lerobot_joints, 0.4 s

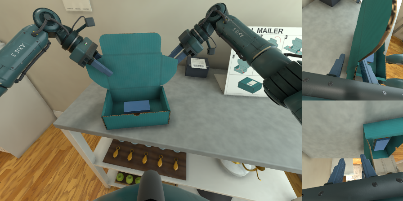R joints 87 19 -60 45 -75 89 -71, 625 -83 165, 0 67 -75, -99 -11 -10, 40. L joints 74 39 -49 78 -77 89 -46, 554 154 165, 6 -67 -74, -99 -11 2, 40. Torso joints 331. Base. Head 0 42. Camera 113 0 406, 74 0 -67, 0 -100 0
{"right_j1.pos": 86.5, "right_j2.pos": 18.9, "right_j3.pos": -60.3, "right_j4.pos": 45.3, "right_j5.pos": -75.2, "right_j6.pos": 88.9, "right_j7.pos": -70.7, "right_grip.pos": 36, "left_j1.pos": 74.3, "left_j2.pos": 39.0, "left_j3.pos": -49.3, "left_j4.pos": 77.8, "left_j5.pos": -76.6, "left_j6.pos": 88.7, "left_j7.pos": -45.8, "left_grip.pos": 36, "t1.pos": 331.2, "forward.pos": 0.0, "left.pos": 0.0, "turn_left.pos": 0.0, "pan.pos": -0.1, "tilt.pos": 42.0}

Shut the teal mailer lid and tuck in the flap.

{"right_j1.pos": 86.5, "right_j2.pos": 18.9, "right_j3.pos": -60.3, "right_j4.pos": 45.2, "right_j5.pos": -75.2, "right_j6.pos": 88.9, "right_j7.pos": -70.7, "right_grip.pos": 36, "left_j1.pos": 74.4, "left_j2.pos": 39.0, "left_j3.pos": -49.4, "left_j4.pos": 77.6, "left_j5.pos": -76.6, "left_j6.pos": 88.8, "left_j7.pos": -46.0, "left_grip.pos": 0, "t1.pos": 331.2, "forward.pos": -0.1, "left.pos": 0.0, "turn_left.pos": 0.0, "pan.pos": -0.2, "tilt.pos": 41.9}
